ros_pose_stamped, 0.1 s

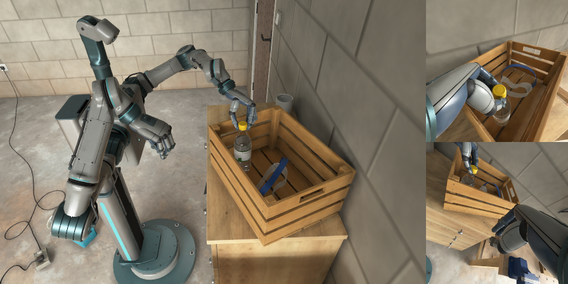R 290 -293 1217, 0 0 -100, 99 -15 0, 10, tips 15 35 122, 21 60 122, 4 60 123, -12 60 119, -27 63 108. L 545 -133 1171, -5 -54 -84, -100 10 -1, 20, tips 15 -28 122, 21 -64 123, 4 -62 122, -13 -58 119, -27 -60 108. Camera 473 -905 1756, -4 76 -64, 100 1 -5
right_pose: {position: {x: 0.2900, y: -0.2929, z: 1.2166}, orientation: {x: -0.757, y: -0.654, z: -0.001, w: 0.000}}
right_gripper: {position: 0.0097}
right_thumb: {thumb_x: 0.0151, thumb_y: 0.0353, thumb_z: 0.1219}
right_index: {index_x: 0.0208, index_y: 0.0600, index_z: 0.1223}
right_middle: {middle_x: 0.0041, middle_y: 0.0601, middle_z: 0.1229}
right_ring: {ring_x: -0.0123, ring_y: 0.0604, ring_z: 0.1192}
right_little: {little_x: -0.0275, little_y: 0.0627, little_z: 0.1081}
left_pose: {position: {x: 0.5447, y: -0.1327, z: 1.1712}, orientation: {x: 0.643, y: -0.711, z: 0.193, w: 0.209}}
left_gripper: {position: 0.0203}
left_thumb: {thumb_x: 0.0154, thumb_y: -0.0279, thumb_z: 0.1216}
left_index: {index_x: 0.0207, index_y: -0.0643, index_z: 0.1229}
left_middle: {middle_x: 0.0041, middle_y: -0.0621, middle_z: 0.1219}
left_ring: {ring_x: -0.0126, ring_y: -0.0580, ring_z: 0.1193}
left_little: {little_x: -0.0275, little_y: -0.0598, little_z: 0.1077}

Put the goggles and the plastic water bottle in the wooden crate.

right_pose: {position: {x: 0.2892, y: -0.2931, z: 1.2165}, orientation: {x: -0.757, y: -0.654, z: -0.001, w: 0.000}}
right_gripper: {position: 0.0104}
right_thumb: {thumb_x: 0.0152, thumb_y: 0.0351, thumb_z: 0.1220}
right_index: {index_x: 0.0213, index_y: 0.0600, index_z: 0.1223}
right_middle: {middle_x: 0.0041, middle_y: 0.0602, middle_z: 0.1230}
right_little: {little_x: -0.0273, little_y: 0.0632, little_z: 0.1081}
left_pose: {position: {x: 0.5438, y: -0.1326, z: 1.1640}, orientation: {x: 0.644, y: -0.711, z: 0.193, w: 0.209}}
left_gripper: {position: 0.0053}
left_thumb: {thumb_x: 0.0199, thumb_y: -0.0528, thumb_z: 0.1116}
left_index: {index_x: 0.0201, index_y: -0.0470, index_z: 0.1181}
left_middle: {middle_x: 0.0041, middle_y: -0.0573, middle_z: 0.1201}
left_little: {little_x: -0.0275, little_y: -0.0594, little_z: 0.1076}
